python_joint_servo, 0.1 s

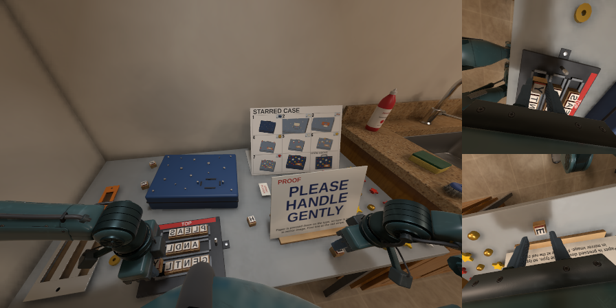R joints 77 101 -111 138 -124 58 45, 263 -367 55, 20 0 -98, -3 100 -1, 42. L joints 89 46 -115 134 71 -72 0, 293 156 66, 0 -1 -100, 100 0 0, 27. Torso joints 410. Base. Camera 114 -14 550, 77 -12 -62, -16 -99 0
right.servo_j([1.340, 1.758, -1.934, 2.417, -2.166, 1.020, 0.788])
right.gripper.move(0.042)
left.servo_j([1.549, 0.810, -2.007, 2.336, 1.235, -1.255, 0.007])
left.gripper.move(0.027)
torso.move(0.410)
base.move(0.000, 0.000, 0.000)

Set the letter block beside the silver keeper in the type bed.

left.servo_j([1.529, 0.800, -2.014, 2.320, 1.213, -1.245, 0.009])
left.gripper.move(0.001)
